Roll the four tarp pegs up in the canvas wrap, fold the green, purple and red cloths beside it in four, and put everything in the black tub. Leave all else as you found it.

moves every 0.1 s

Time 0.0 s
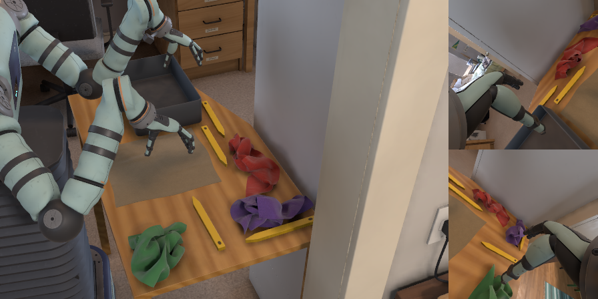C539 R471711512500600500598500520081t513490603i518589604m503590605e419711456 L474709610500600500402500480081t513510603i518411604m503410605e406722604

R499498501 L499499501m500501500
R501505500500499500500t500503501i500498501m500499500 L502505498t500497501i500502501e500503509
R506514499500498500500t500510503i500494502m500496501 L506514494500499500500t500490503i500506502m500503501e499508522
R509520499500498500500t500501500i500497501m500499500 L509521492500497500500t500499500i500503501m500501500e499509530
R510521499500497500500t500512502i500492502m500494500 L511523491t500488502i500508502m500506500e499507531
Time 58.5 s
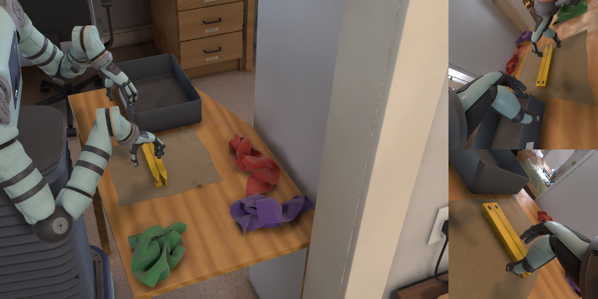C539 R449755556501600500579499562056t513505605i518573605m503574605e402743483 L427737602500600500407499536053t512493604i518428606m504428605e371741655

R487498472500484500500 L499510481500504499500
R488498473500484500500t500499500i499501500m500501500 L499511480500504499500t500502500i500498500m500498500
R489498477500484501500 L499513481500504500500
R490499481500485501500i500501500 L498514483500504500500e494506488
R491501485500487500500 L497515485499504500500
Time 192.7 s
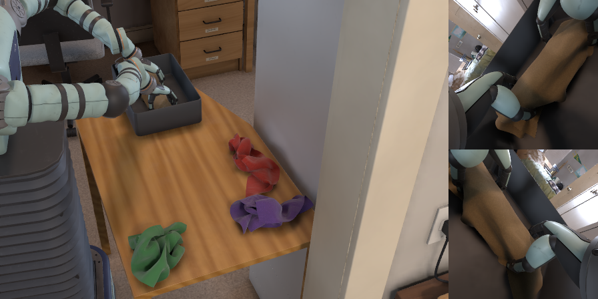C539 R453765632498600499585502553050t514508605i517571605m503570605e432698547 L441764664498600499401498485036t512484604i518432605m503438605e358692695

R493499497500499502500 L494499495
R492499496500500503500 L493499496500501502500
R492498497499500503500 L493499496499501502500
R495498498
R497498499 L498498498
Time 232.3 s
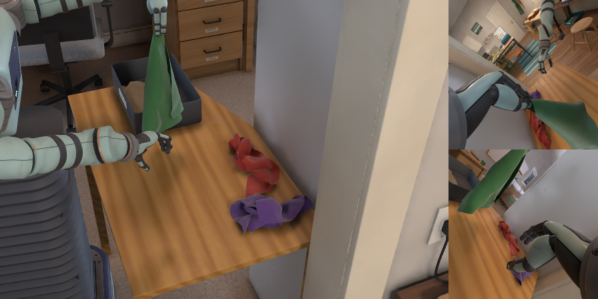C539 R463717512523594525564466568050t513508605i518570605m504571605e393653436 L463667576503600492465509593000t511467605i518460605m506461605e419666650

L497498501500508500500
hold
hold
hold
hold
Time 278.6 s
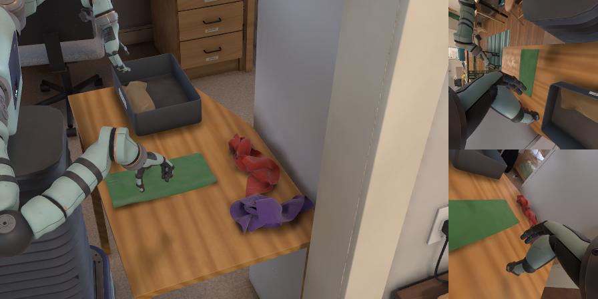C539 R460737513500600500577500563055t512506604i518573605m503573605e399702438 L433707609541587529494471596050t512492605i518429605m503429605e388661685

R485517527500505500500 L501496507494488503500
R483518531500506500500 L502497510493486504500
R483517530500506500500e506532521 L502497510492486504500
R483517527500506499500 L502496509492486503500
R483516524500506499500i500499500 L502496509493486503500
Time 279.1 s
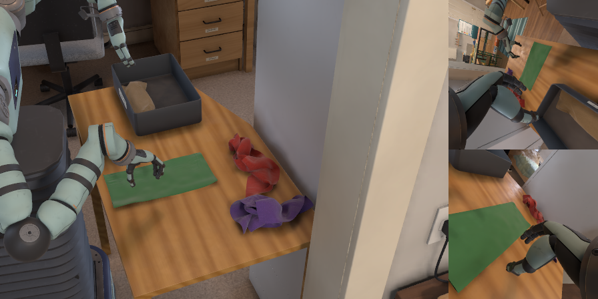C539 R452747528500600499583500555055t512506604i518573605m503573605e402717448 L434706613529592526472482594050t512492605i518429605m503429605e382660688

R482515521501506500500 L502497509493486503500
R483514519501506500500 L502497508493486503500
R483514516500506500500 L502497508493486504500
R483513514500505500500 L502497508493486504500
R482512512500503500500 L502497508493486503500
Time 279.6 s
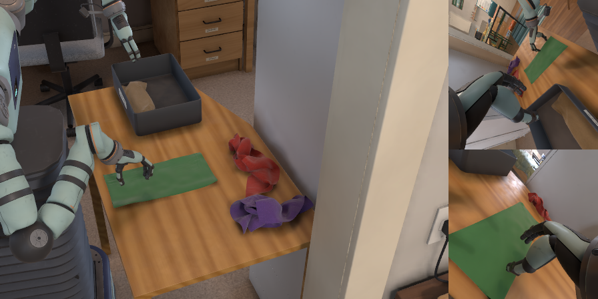C539 R442757538500600500589500545055t512505604i518573605m503573605e399730458 L435705618515597518447493584050t512492605i518429605m503429605e376660690

R480512510500502499500 L502497508493486503500
R479511508501502498500 L502497508493486503500
R480510506 L502497508493486503500
R483509504501501499500 L502498508493486503500
R487508502501501498500 L502498508494486504500
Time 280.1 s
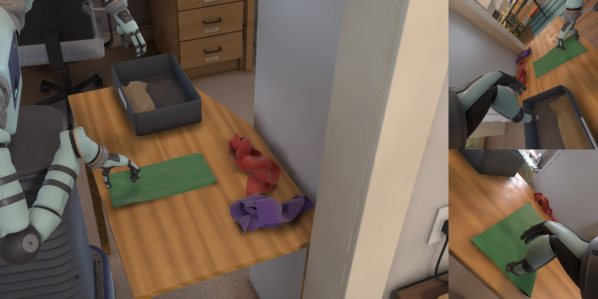C539 R432763542503600501590497542055t512505604i518572605m503573605e391737461 L436704623505600507426499567050t512492605i518429605m503429605e371659692

R492507501 L502498507493486504500
R495506500 L501498506493487503500
R497505499 L500499504496492502500
R498504499
R498503499
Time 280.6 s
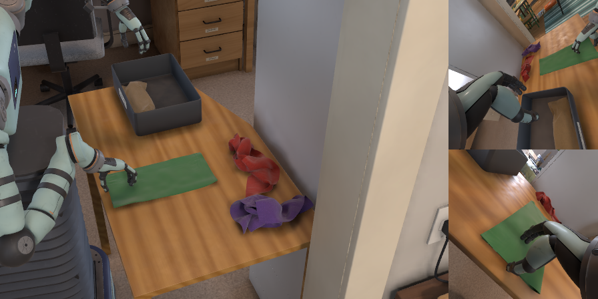C539 R430766542504600502590496542055t512505604i518572605m503573605e387737461 L437704625500600500417500555050t512492605i518429605m503429605e368658693

R498502499
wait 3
Rt500503500i500499500m500499500
Rt501509500i500495500m500497500
Rt501517499i500490500m500495500
Rt501518498i500489499m500493499
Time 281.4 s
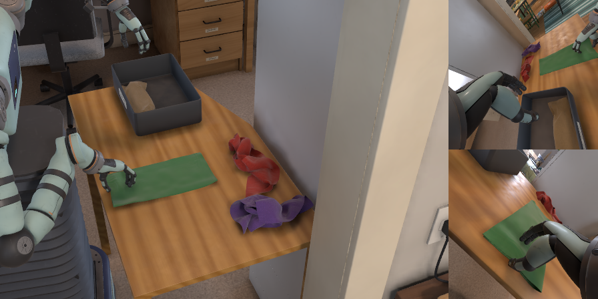C539 R430767542504600502590496542038t513516604i518566606m503569605e387737460 L437704625500600500417500556050t512492605i518429605m503429605e368659693

Rt501515497i500490498m500492499
Rt500507499i500493499m500493500
Rt500502500i500497500m500496500
Rt499494502i500503501m500500501
Rt499488502i500508501m500504501
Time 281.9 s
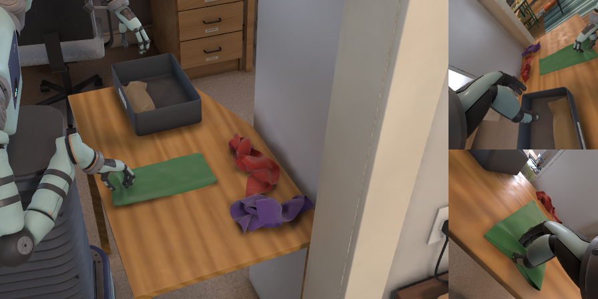C539 R430767542504600502590496542025t513523603i518560605m503563605e387737460 L437704625500600500417500556050t512492605i518429605m503429605e368659693

Rt499487502i500508501m500505501
R500499499t500488501
Rt500491500
Rt500493500
Rt500494500
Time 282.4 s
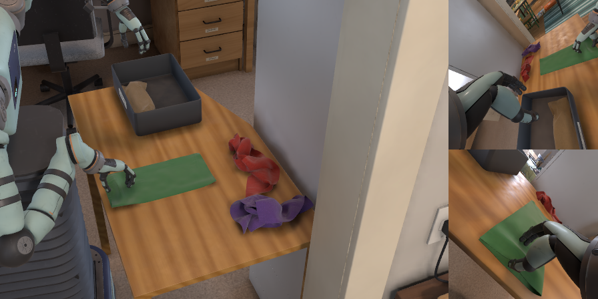C539 R430767542504600502590496542043t512510604i518566606m503567605e387737460 L437704625500600500417500556050t512492605i518429605m503429605e368659693

Rt500503500i500498500m500499500
Rt501511499i500494499m500497499
Rt501518497i500490498m500495498
Rt502520496i500489498m500494499
R500499500t501515496i500491498m500494499
Rt500506499i500496499
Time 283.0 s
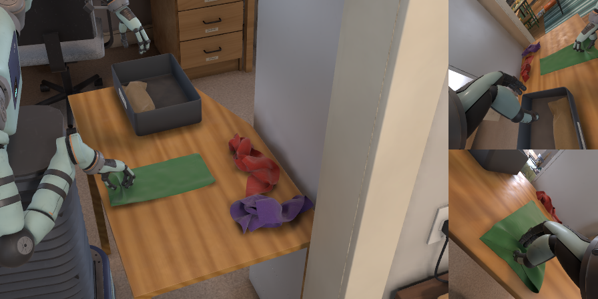C539 R430767542504600502590496542014t514530601i518554603m503560604e387737460 L437704625500600500417500556050t512492605i518429605m503429605e368659693

Rt499499501i500500501m500497500
Rt499496502
Rt499496502m500499501
R500499500t500497502m500499501
Rt500497501i500501500
Rt500498501
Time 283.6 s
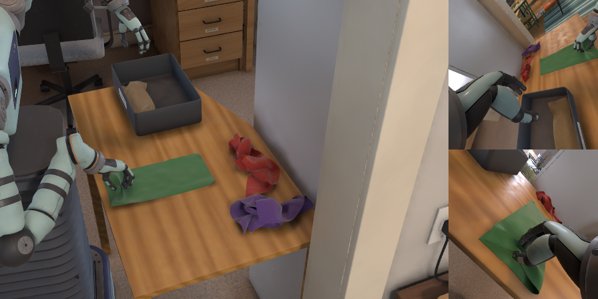C539 R430767542504600502590496542016t513527603i518554604m503557605e387737460 L437704625500600500417500556050t512492605i518429605m503429605e368658693

hold
Rt500498501
hold
hold
Rt500498500i500500501
L500498499
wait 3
R500498500498500504500i500501500
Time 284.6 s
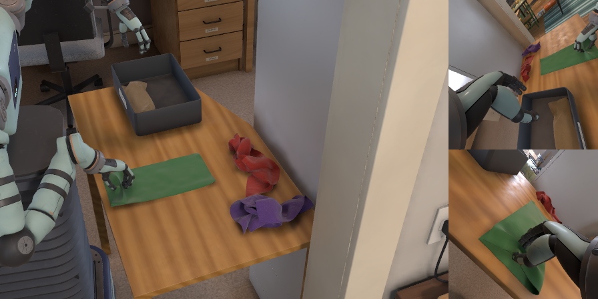C539 R430767542504600502590496542018t513525604i518555605m503557605e387737461 L437704625500600500417500556050t512492605i518429605m503429605e369659693

R500497500497500507500
R500497500496500508500
R499498500496500509500
R499498500496500509500
R499498499496500508500t500495501i500503500m500502501
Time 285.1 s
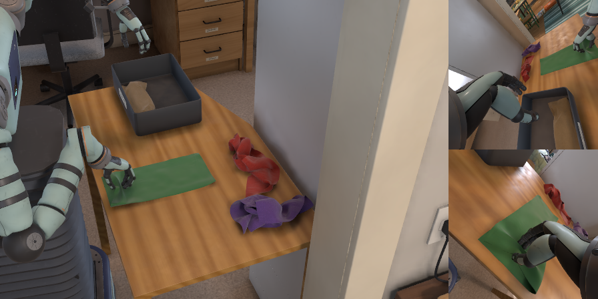C539 R430766542488599495590513542019t513525604i518556605m503557605e392739466 L437704625500600500417500556050t512492605i518429605m503429605e369659693

R498498499497500505500
R497499499499500503500i500503500m500502500
R496499498499500502500i500502500
R494499497499500502500
R493499497
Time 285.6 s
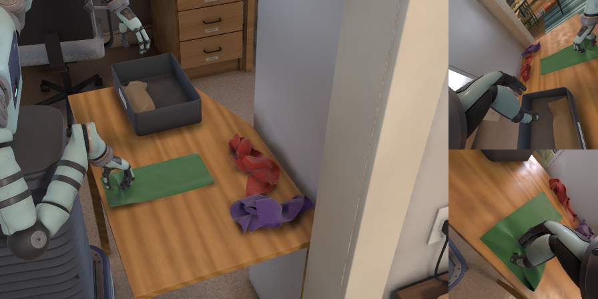C539 R428766541482598491589520541027t513520605i518560605m503559605e393740468 L437704625500600500417500556050t512492605i518429605m503429605e369658693

R493499498499500502500
R493499497e501499499
R493499497499500502500e500498497
R493500497499500502500i500499500e498500499
R492500497499500502500e498501500
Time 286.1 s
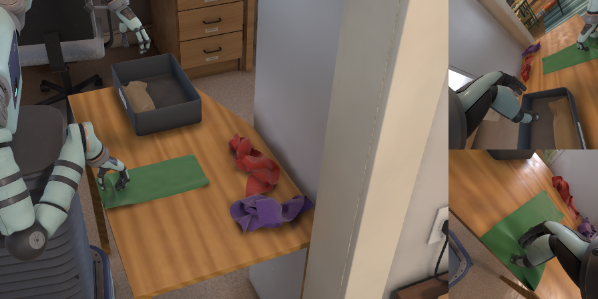C539 R425766540479597490588524541027t513520605i518560605m503559605e392740467 L437704625500600500417500556050t512492605i518429605m503429605e369658693

R493499497499500502500
R495499498499500502500
R496499498499500502500
hold
R498497499500500501500
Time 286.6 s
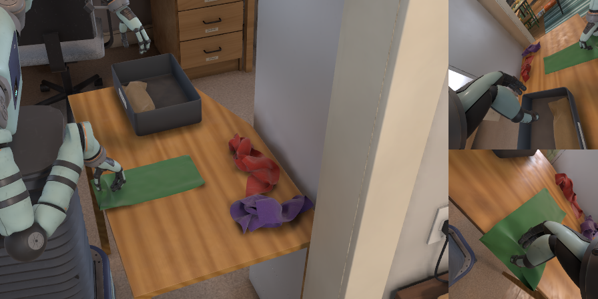C539 R423765539476596489587527541026t513520605i518559605m503559605e391740467 L437704625500600500417500556050t512492605i518429605m503429605e369659693

R499494499
R499490500
R499488500
R500492500
hold
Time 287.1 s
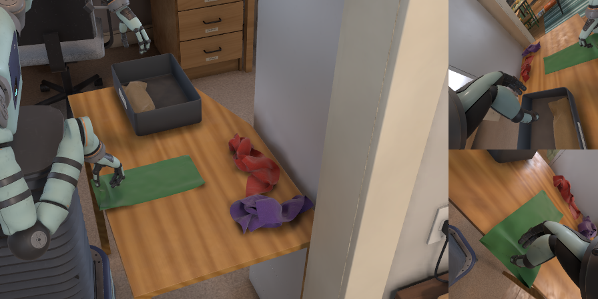C539 R422762539475596489587527541026t513520605i518559605m503559605e393740468 L437704625500600500417500556050t512492605i518429605m503429605e369659693

hold
hold
R499503499
R499508499
R499508499
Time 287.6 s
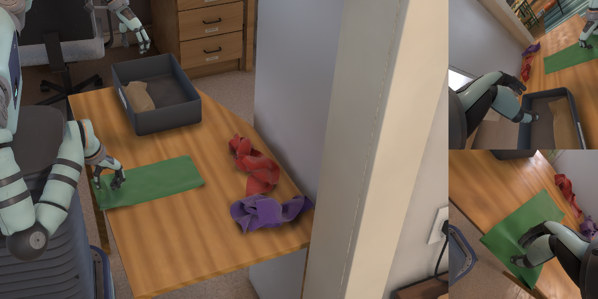C539 R422764539475596489587528541026t513520605i518559605m503559605e392740467 L437704625500600500417500556050t512492605i518429605m503429605e369659693

R499505499
R498502499499500501500
R497500499
R496499498499500502500
R494498498499500502500
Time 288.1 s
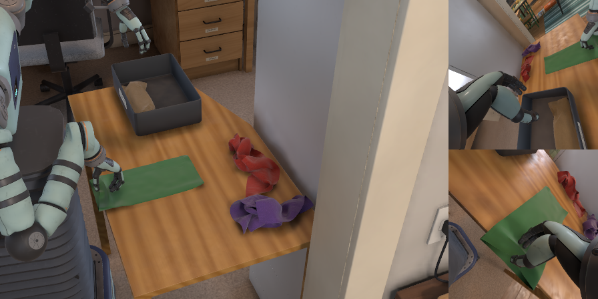C539 R421765539473595487586530540026t513520605i518559605m503559605e392740467 L437704625500600500417500556050t512492605i518429605m503429605e369659693

R494498498499500502500
R494499498499500502500
R495499498499500502500
R496498498500500503500
R498494499503501504500
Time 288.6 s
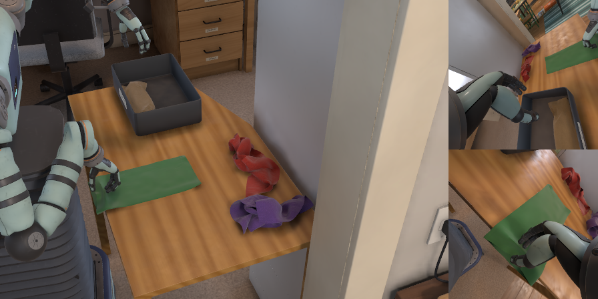C539 R419765538468594487585535540026t513520605i518559605m503559605e392740467 L437704625500600500417500556050t512492605i518429605m503429605e369659693

R500490498507503506500
R500489498509504507500
R500491498509503506500
R500494498511503505500
R500497497513503504500i500501500
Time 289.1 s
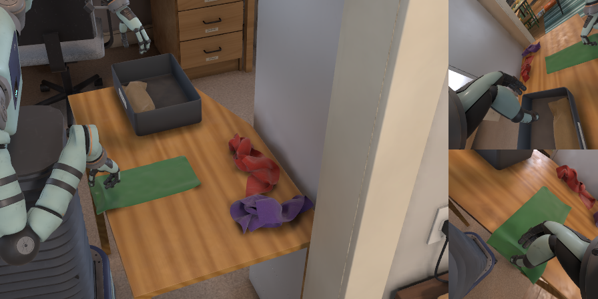C539 R419761538457590506583537541026t513520605i518559605m503559605e389738463 L437704625500600500417500556050t512492605i518429605m503429605e369659693

R500499496513503503500e471501492
R499500495513504503500t500499500m500501500e470502494
R499499495514504504500e472501494
R500499495514503504500
R501500495514503503500
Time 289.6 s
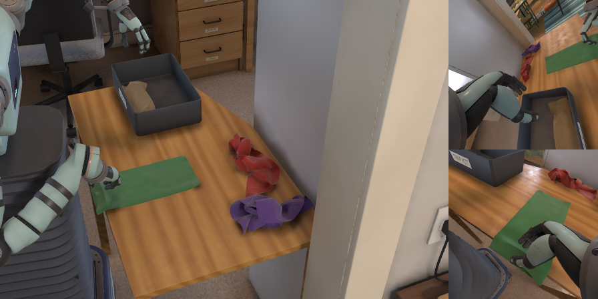C539 R419761536453582531584531545028t512519605i518560605m503560605e374738459 L437704625500600500417500556050t512492605i518429605m503429605e369659693

R500500495514504503500t500499500i500501500m500501500
R499500495513504503500
R499500495513503502500t500498500i500502500m500502500
R498500496512501497500
R496499496510500491500t500498500e468503511
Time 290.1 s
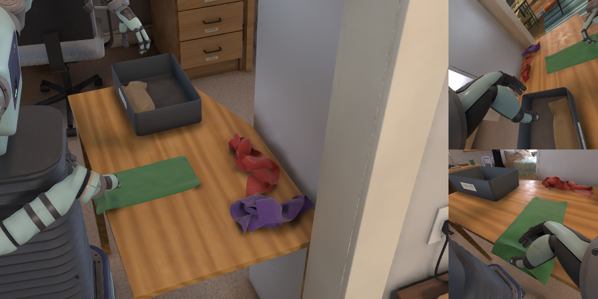C539 R419761534454572552586520548032t512517605i518562605m503562605e361738459 L437704625500600500417500556050t512492605i518429605m503429605e369659693

R495499496509500488500t500497500i500502500m500502500
R493500496509500488500t500498500
R492500495510500488500t500497500i500503500m500503500
R493500495510500488500i500502500m500502500
R493501496509500488500t501496500i500503500m500503500
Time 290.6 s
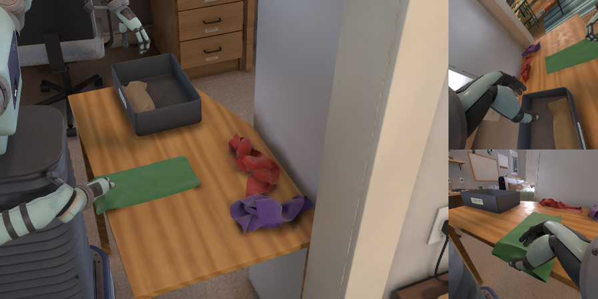C539 R416761533471570565587491549038t512514605i518565605m503565605e343738465 L437704625500600500417500556050t512492605i518429605m503429605e369659693

R493501496509500487500t501498500i500502500
R493501497509500487500t500497500i500503500m500503500
R494502498509500488500e482500518
R496502498508501488500i500502500e485502520
R497502498506501487500
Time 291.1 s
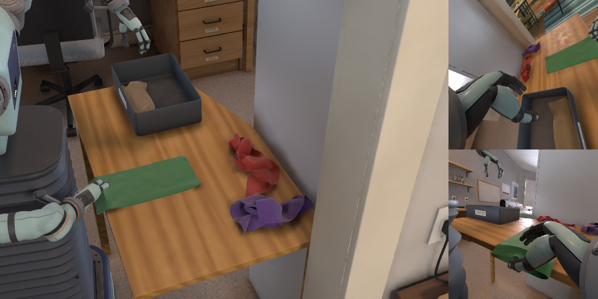C539 R414762532486564576583466544044t513511605i518568605m503568605e331737474 L437704625500600500417500556050t512492605i518429605m503429605e369659693

R497503499505501486500
R496505500506501486500
R496506500506501487500e495501512
R497506500506500487500e498500504
R498506500506500487500e501501502
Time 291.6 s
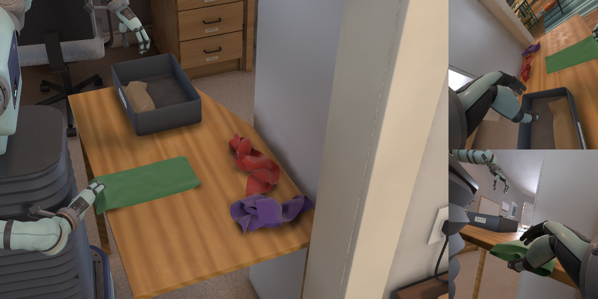C539 R413766532504555583570439537045t513511605i518568605m503568605e327738481 L437704625500600500417500556050t512492605i518429605m503429605e369659693

R498506500505501488500e501502502
R498504500503501493500e501501501
hold
hold
hold
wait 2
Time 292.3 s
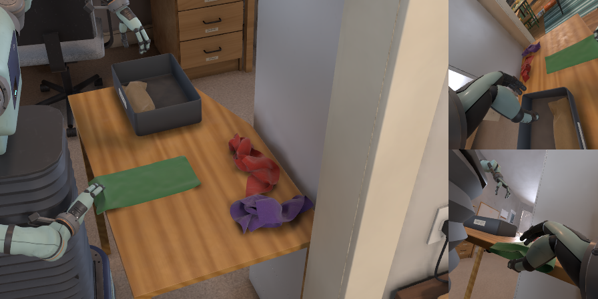C539 R413767532509552585565432534045t513511605i518568605m503568605e328738482 L437704625500600500417500556050t512492605i518429605m503429605e369659693

R500499499
hold
R499499499
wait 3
R500500500t500497500i500502500m500503500
R500502500e503500494
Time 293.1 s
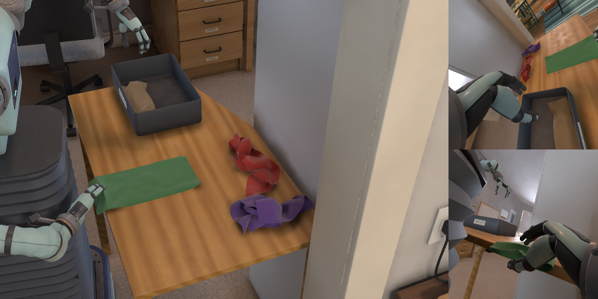C539 R413768532509552585565432534046t512510605i518569605m503569605e328738482 L437704625500600500417500556050t512492605i518429605m503429605e369659693

R501503501t500495500i500504500m500504500
R501503501t500497500
R502502502t500495500i500505500m500504500
R502501503t500497500i500503500
R503500504t500495500i500504500m500505500
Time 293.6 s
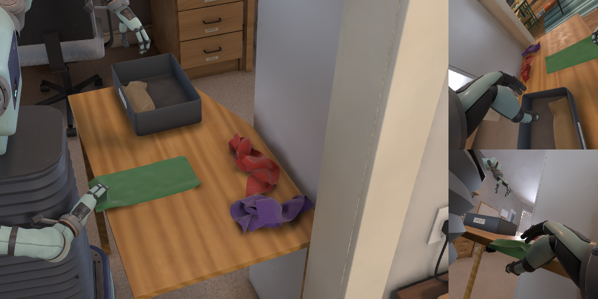C539 R415770533509552585565432534058t512504605i518575605m503575605e330739481 L437704625500600500417500556050t512492605i518429605m503429605e369659693

R504499504i500503500
R506499505
R508499506
R511499507
R512498508e513505497
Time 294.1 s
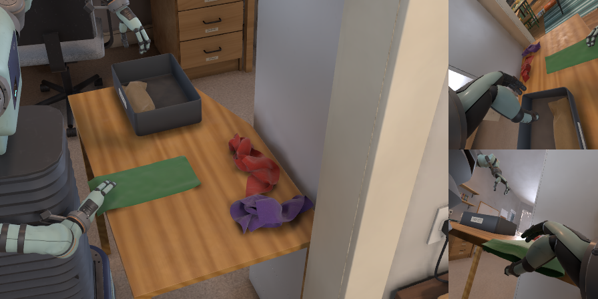C539 R420770537509552585565432534064t512501605i518577605m503578605e334742482 L437704625500600500417500556050t512492605i518429605m503429605e369659693

R510498507
R508498505
R504496503
R501493501
R499489500
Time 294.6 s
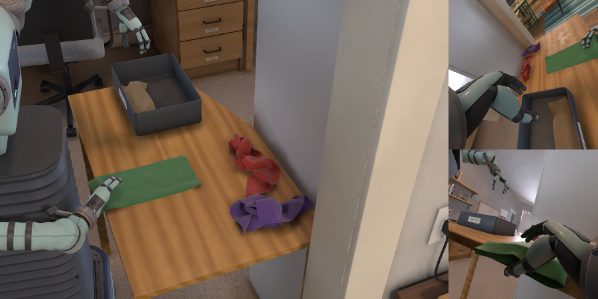C539 R423768539509552585565432534066t512499605i518577605m503578605e337743481 L437704625500600500417500556050t512492605i518429605m503429605e369659693

R499487500t501502500
R500487500
R500488499t500501500
R500489499t500506500i500496500m500497500
R501492500t499507501i500495500
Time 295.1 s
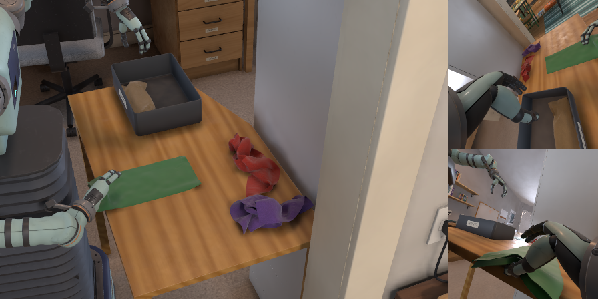C539 R423762539509552585565432534062t514501605i518575605m503576605e336742479 L437704625500600500417500556050t512492605i518429605m503429605e369659693

R501494501t499507501i500495500m500497500
R501495500t499501500i500501500m501500500
Rt499502499m500501500
Rm500501500
Ri500499500m500498500
Rt500502500m500499500
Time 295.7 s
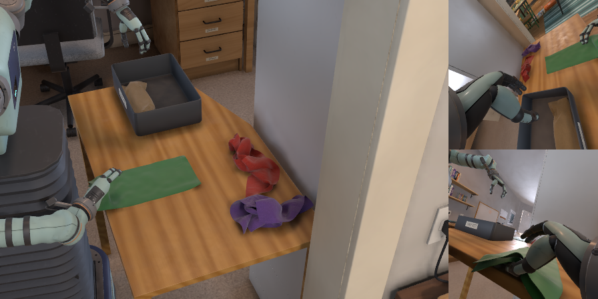C539 R424761539509552585565432534058t513504604i518574605m503575605e337742479 L437704625500600500417500556050t512492605i518429605m503429605e369659693

Rt500508500i500495500m500497500
R498500499t500505500i500496500m500496500
Rt500506500m500497500
R498500499t500502500
R497501499t500505500i500495500m500495500
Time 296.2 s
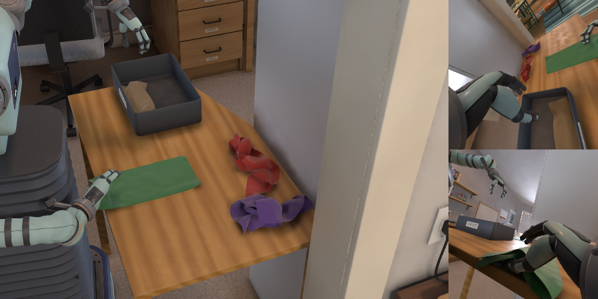C539 R423762539510552585565432534047t513511604i518570605m503571605e336742479 L437704625500600500417500556050t512492605i518429605m503429605e369659693

R496501498
R496502498t500504500i500495500m500495500
R497502498t499504500i500495500m500495500
R497501498i500495500m500495500
R497501498t500503500i500495500m500495500
